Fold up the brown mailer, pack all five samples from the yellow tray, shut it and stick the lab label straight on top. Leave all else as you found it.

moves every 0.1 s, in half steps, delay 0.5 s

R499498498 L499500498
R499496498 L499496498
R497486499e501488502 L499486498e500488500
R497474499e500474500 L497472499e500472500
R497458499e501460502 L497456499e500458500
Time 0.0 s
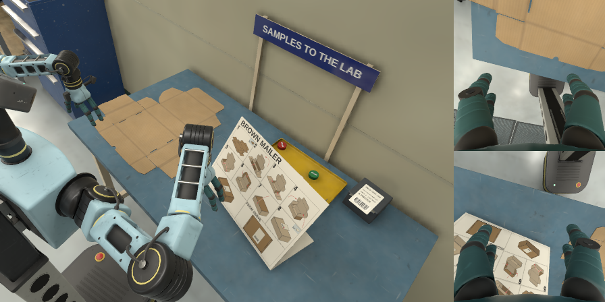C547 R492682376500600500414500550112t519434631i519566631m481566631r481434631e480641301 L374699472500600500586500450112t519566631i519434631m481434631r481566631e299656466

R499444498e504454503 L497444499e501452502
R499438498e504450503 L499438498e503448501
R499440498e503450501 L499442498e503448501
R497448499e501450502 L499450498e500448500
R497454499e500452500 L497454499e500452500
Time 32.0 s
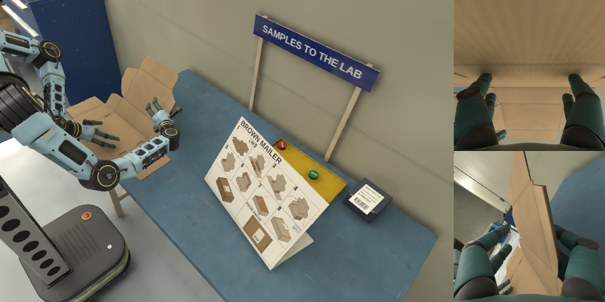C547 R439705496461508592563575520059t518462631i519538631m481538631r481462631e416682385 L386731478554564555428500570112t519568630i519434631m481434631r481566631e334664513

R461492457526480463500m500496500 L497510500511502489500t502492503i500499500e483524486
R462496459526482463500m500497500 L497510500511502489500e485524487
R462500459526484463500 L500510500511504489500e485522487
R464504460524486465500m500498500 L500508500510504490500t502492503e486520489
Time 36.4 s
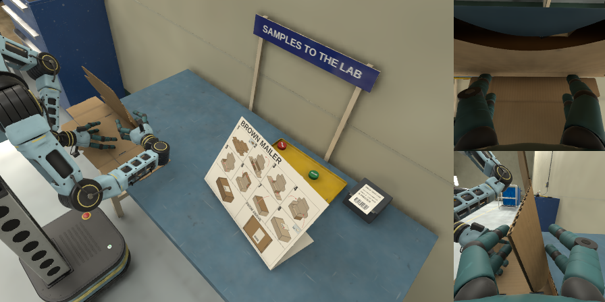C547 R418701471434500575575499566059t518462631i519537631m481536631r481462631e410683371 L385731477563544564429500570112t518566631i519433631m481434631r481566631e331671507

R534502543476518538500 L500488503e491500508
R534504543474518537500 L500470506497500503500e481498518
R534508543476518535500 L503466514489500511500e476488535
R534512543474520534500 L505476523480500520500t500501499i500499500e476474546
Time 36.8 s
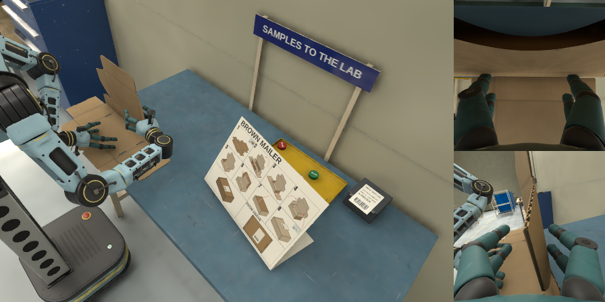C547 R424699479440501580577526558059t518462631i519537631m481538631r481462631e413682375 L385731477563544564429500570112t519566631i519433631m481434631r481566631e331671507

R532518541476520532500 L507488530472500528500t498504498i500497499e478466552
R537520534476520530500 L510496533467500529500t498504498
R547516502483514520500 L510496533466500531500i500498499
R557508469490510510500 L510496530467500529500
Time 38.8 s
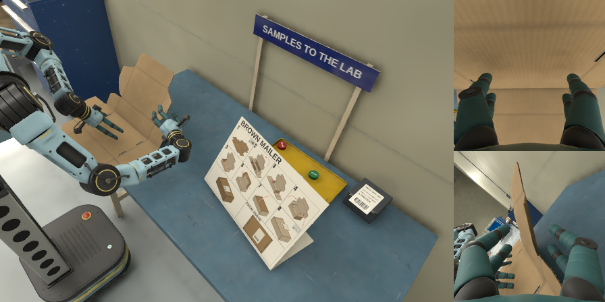C547 R453704480459505591564573525059t518462631i519538631m481539631r481462631e421678380 L388727489535586536429499570112t519566631i519434631m481434631r481566631e321659525

R465488456471486464500 L508498534466500534500
R456488461472488463500 L507510527470500527500
R448488467472488463500 L504532516
R438490474472488463500 L500546506
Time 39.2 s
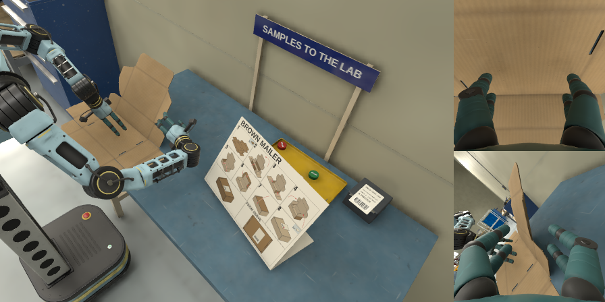C547 R456703469455521587571567521059t518462631i519538631m481539631r481462631e426673371 L390728494517597518429500570112t519566631i519434631m481434631r481566631e321654528

R429492480475488463500 L497546500
R424496488475488463500 L496534499
R424498497475488463500
R426502505473490462500 Lt500499500
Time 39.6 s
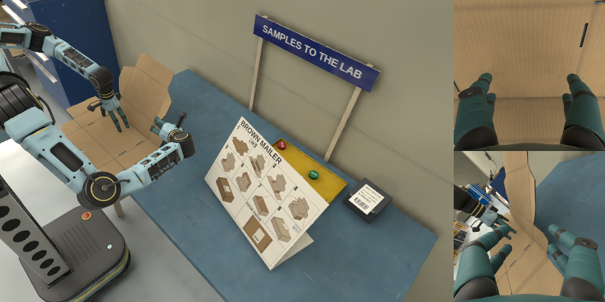C547 R450702462456545578583553516059t518462631i519538631m481539631r481462631e428665359 L391729499501600500429500570112t519566631i519434631m481434631r481566631e323653527

R432506511473492462500
R439508518475494460500 Lt500498500
R445510521475494460500
R450512527478494457500 Li500499500
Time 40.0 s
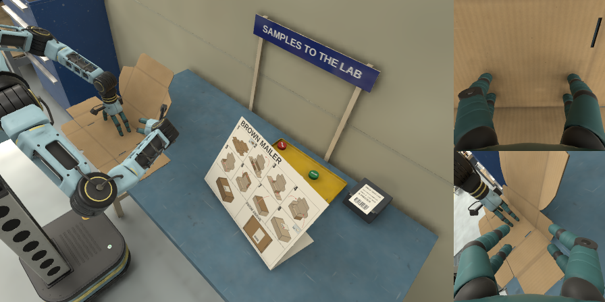C547 R438701460464565567592536514059t518462631i519538631m481539631r481462631e430656352 L391735499500600500429500570112t519567631i519434631m481434631r481567631e324655526

R455518528479494456500 Lt500498501
R456522529482492456500
R455528528485490456500
R452534525489488455500
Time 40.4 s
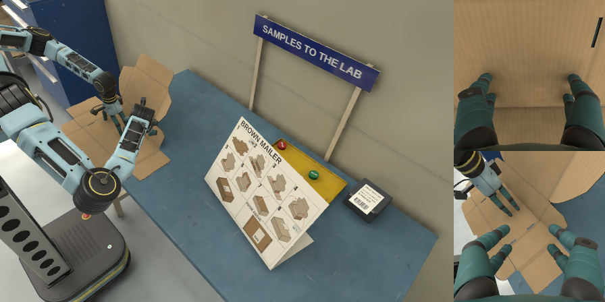C547 R427703462479582554598516515059t518462631i519538631m481539631r481462631e432657356 L391735499501600500429500570112t519567630i519434631m481434631r481567631e324655526

R449542519492484455500 L497512500t500497502r500498501
R446548511497484455500
R446550502503484455500
R451548495506486455500 Lt500497501
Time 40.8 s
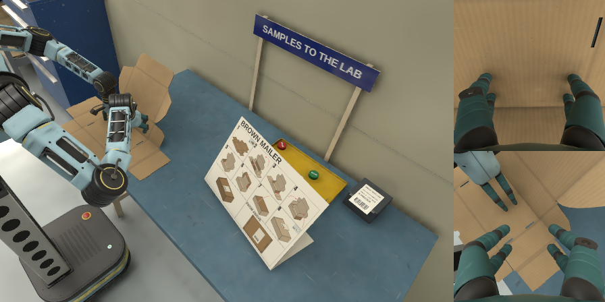C547 R420707466499590543598493518059t518462631i519538631m481538631r481462631e431665367 L391735499501600500429500570112t519567630i519434631m481434631r481567631e324655526

R458542488510486456500
R465532484513488456500 Li500501500
R468524481514488455500 L497512500500500500500m500501500
R465514481517488455500e475514486
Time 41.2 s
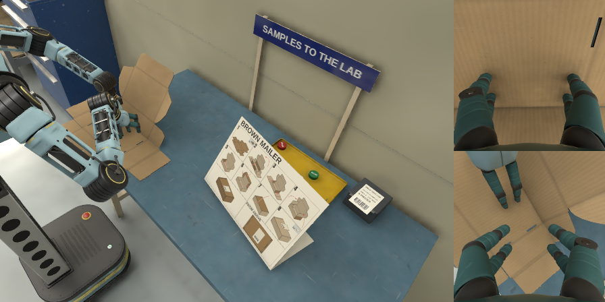C547 R412715469519589542591468527059t518462631i519538631m481538631r481462631e427673374 L391735499500600500429500570112t519567631i519434631m481434631r481566631e324655526

R461508480517486455500 Lt500497501
R448502476516484456500
R431498470514482458500
R410498460509482463500
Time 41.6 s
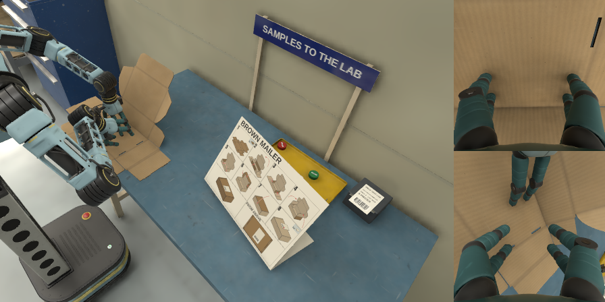C547 R406721467538579549577444531059t518462631i519538631m481538631r481462631e421677372 L391735499500600500429500570112t519566631i519434631m481433631r481566631e324655526

R393500451500484469500e446528497
R383506441487490479500e435532502 Li500501501m500502501
R382514434476496490500e426532505
R404536443475500497500 Lr500498500
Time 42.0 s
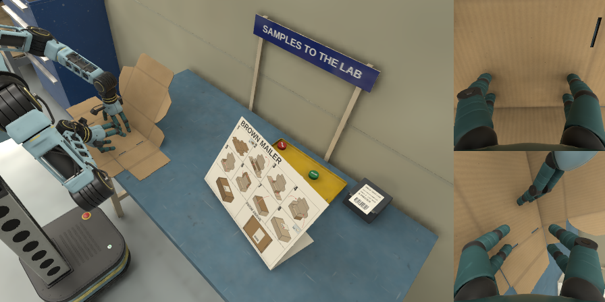C547 R398722463551562560557424531059t518462631i519538631m481538631r481462631e416679370 L391735499500600500429500570112t519566631i519434631m481433631r481566631e324655526

R442570464482502501500 Lt500497501
R476578484
R496556496 Li500502501
Lr500499501
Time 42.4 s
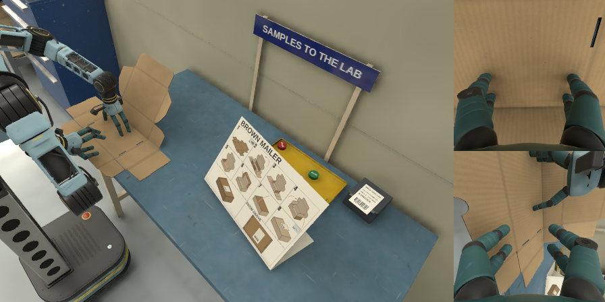C547 R380722453555557561543418538059t518462631i519538631m481538631r481462631e406684370 L391735499500600500429500570112t519566631i519433631m481433631r481566631e324655526

hold
R500500500 Lm500503502
hold
R507500510500498500500
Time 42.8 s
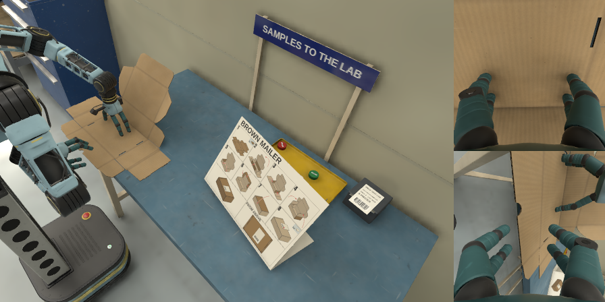C547 R372733449556561556543421544059t518462631i519538631m481538631r481462631e399687370 L391735499500600500429500570112t519566631i519433631m481433631r481566631e324655526

R520498523500496500500
R531496534500494500500 Li500502501m500503501
R536490540500494500500e528496517
R531476531e525496514
R520458520e521496507
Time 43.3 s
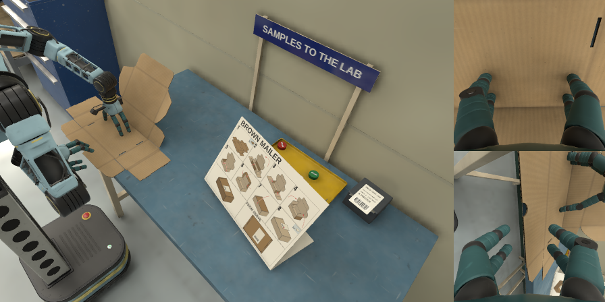C547 R372734449555562556543421544059t518462631i519538631m481538631r481462631e399687370 L391735499500600500429500570112t519566631i519434631m481433631r481566631e324655526

R513446510503498497500e514496500 Li500503500
R511440509506500494500e511496500
R517440511510500490500
R523442517511500489500t500504500i500495500m500495500r500505500
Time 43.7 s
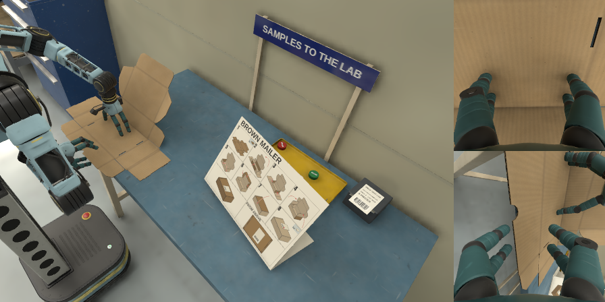C547 R377733454554562557542421545059t518462631i519538631m481538631r481462631e403686372 L391735499500600500429500570112t519566631i519434631m481434631r481566631e324655526

R530448524513500487500t500509500i500489499m500489499r500512499
R535454530513502487500t500513498i500483497m500483497r500519497
R541464536513502487500 Li500503502
R545472540513500487500t500511498r500514498 Lm500503500
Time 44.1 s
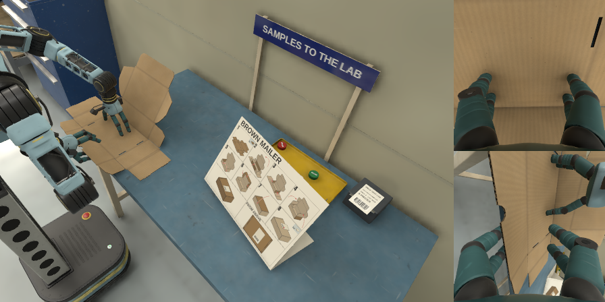C547 R379725456554560559540420545061t518460631i519538631m481538631r481459631e406685372 L391734499500600500429500570112t519566631i519434630m481434631r481566631e324655526

R546484541514500486500t500507500i500497500m500498500r500509499 Lt499496502
R546498544516500487500i500500501m500500501r500506500e522494520
R544514544516500487500t500494501i500512502m500511502r500496501e520494523
R542524543516500487500t500493501i500513502m500512502r500493501
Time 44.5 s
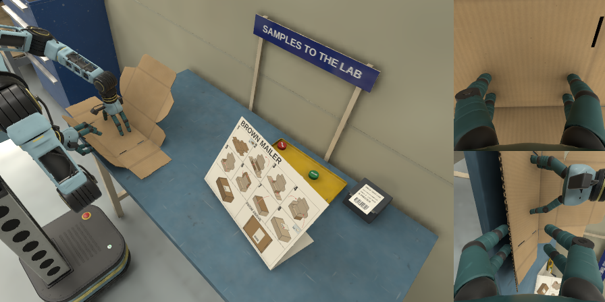C547 R384716460558553562535415539044t519466631i519526630m481526630r481466631e408685374 L391734499500600500428500570112t519566631i519433630m481434631r481566631e324655526

R534526534511500489500t500496501i500510501m500509501 Li500504502
R520520520t500492501i500510501m500509501r500492501 Lt500497501m500503502
R499500496499500499500t500492500i500507500r500494500
R475478472490500507500t500491500i500505500m500505500r500495500
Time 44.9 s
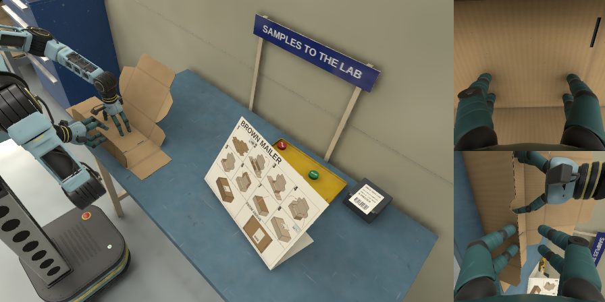C547 R391714467561543566529410532034t519471630i519521630m481522629r481474630e411684377 L391735499500600500428500570112t518566631i519433631m481434630r481566631e324655526

R454474447483500514500t500491500r500495500
R440480433480500517500r500498500e483502469 Lt500497501
R441480429484502515500e482502470
R451464433t500503500e486500472
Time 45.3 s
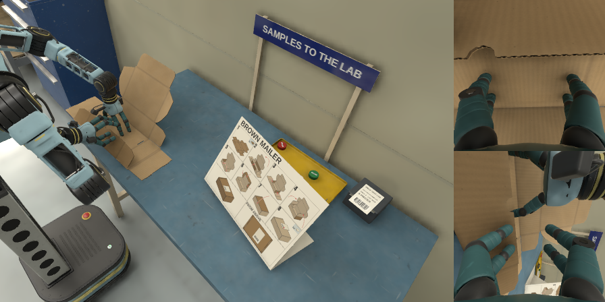C547 R396717472563536569524407527052t519467631i519535631m481535631r481467631e412683378 L391735499500600500428500570112t518566631i519433631m481434631r481566631e324655526

R468456450496502504500t500504500
R482468470t500504500
R493486487 Li500505501
hold
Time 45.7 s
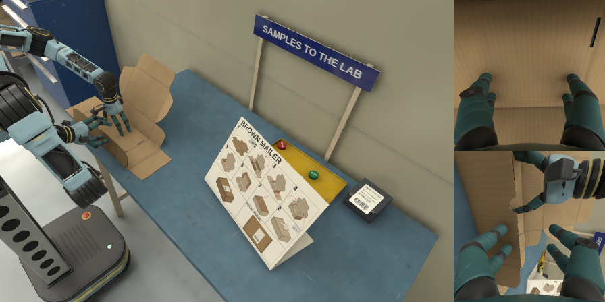C547 R389713463559547565531412535064t519457631i519538631m481538631r481462631e410683373 L391735499500600500428500570112t518566631i519434631m481434631r481566631e324655526

hold
hold
hold
hold
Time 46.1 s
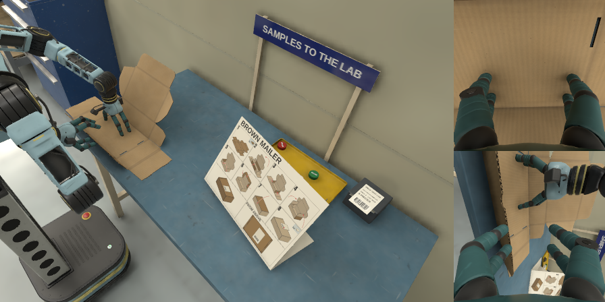C547 R384708455558551563534414537061t519461631i519538631m481538631r481462631e409683370 L391735499500600500428500570112t518566631i519434631m481434631r481566631e324655526

R499500499 Li500504502
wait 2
R511490511504488490500t500505500i500495500m500495500r500505500
R525478526509478480500
R541474538509468475500t500505500i500495500m500495500r500505500
R552478547504466473500t500505500i500495500m500495500r500505500
R570492554494466480500t500505500i500495500m500495500r500505500e576450503
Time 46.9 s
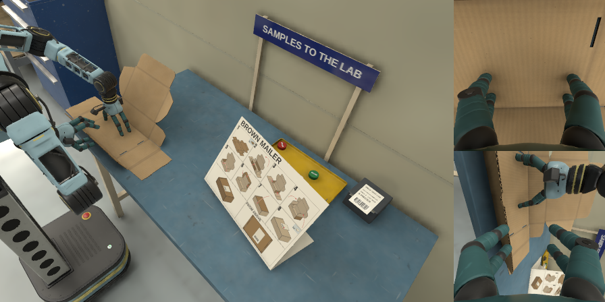C547 R384708455559551563534414537060t519462631i519538631m481538631r481462631e409683370 L391735499500600500429500570112t518566631i519434631m481434631r481566631e324655526

R587508560482470487500t500505500i500495500m500495500r500505500e578444508
R597524559472476500500t500505500i500495500m500495500r500505500e575440510 Lt500498501
R599530554466480511500t500505500i500495500m500495500r500505500e566440513 Li500505502
R592526545464482521500t500505500i500495500m500495500r500505500
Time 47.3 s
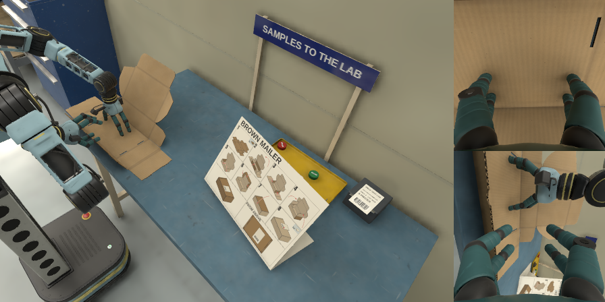C547 R389704461554541574518409538049t519468631i519533631m481533631r481467631e417679370 L391735499500600500429500570112t518566631i519434631m481434631r481566631e324655526

R587516535467482527500t500505500i500495500m500495500r500505500 Lr500498501
R593504518473480530500t500505500i500495500m500495500r500505500
R600494499477478528500t500505500i500495500m500495500r500505500 Lt500497501
R610488475481476524500t500505500i500495500m500495500r500505500
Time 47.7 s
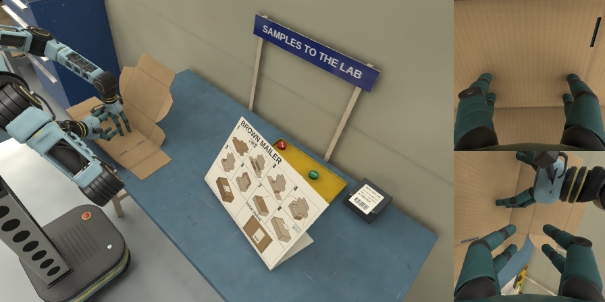C547 R405707471544549575508415552037t519474631i519527631m481527631r481473631e429670372 L391735499500600500429500570112t519566631i519434631m481434631r481566631e324655526

R615490457484474518500t500505500i500495500m500495500r500505500
R616500453484472518500t500505500i500495500m500495500r500505500
R618514463484472524500t500505500i500495500m500495500r500505500
R616528490491472528500t500505500i500495500m500495500r500505500
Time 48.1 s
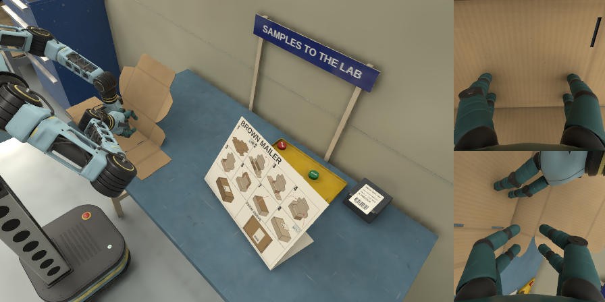C547 R420710475526567569513426567025t519480631i519521631m481522631r481479631e438657369 L391735499500600500429500570112t519566631i519434631m481434631r481566631e324655526

R616540518500474531500t500505500i500495500m500495500r500505500
R607554543511476528500t500505500i500495500m500495500r500505500 Lr500497501
R589566556515476524500t500505500i500495500m500495500r500505500
R545574557518472524500t500505500i500495500m500495500r500505500
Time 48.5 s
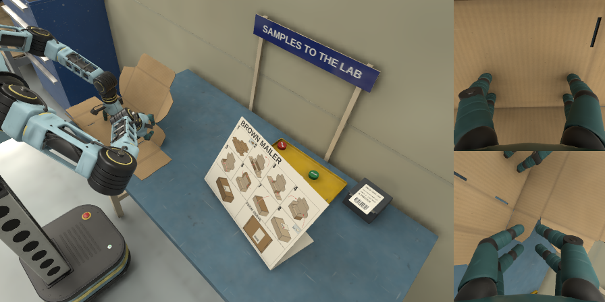C547 R439710467507576565510435575013t519486631i519516631m481516631r481484631e442641361 L391735499500600500429500570112t519566631i519434631m481434631r481566631e324655526

R498578549518470524500i500495500m500495500r500505500 Lt500497501
R452568539521470527500t500501500i500498500m500499500r500501500
R429552531520472526500t500504498i500493497m500494497r500506497
R438530519515482518500m500494498r500505498
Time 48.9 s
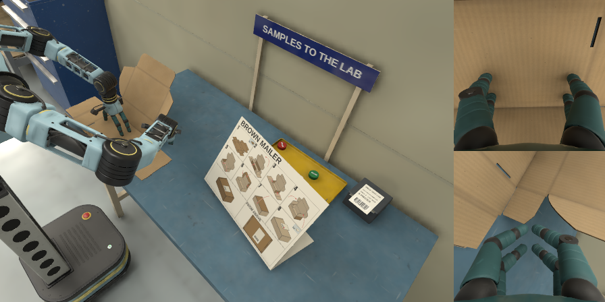C547 R458718472484574566510435575001t519492631i519510631m481510631r481490631e444645371 L391735499500600500429500570112t519566631i519434631m481434631r481566631e324655526

R465514510507490510500m500495498r500505498 Li500504502
hold
hold
R497500500t500507497i500490495m500491496r500509496
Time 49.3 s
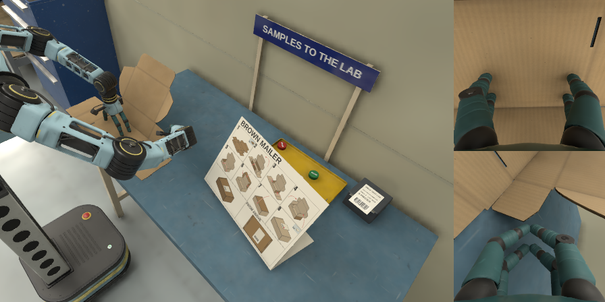C547 R454730480462561569507428569000t519495631i519508632m481507631r481493631e440659385 L391735499500600500429500570112t519566631i519434631m481434631r481566631e324655526

R493498499t500505498i500491496m500493497r500507497 Li500504501
R477494486500496497500e506488477
R458488471503490494500e507484459 Lt500497502m500502501
R441484463507480490500e506482449
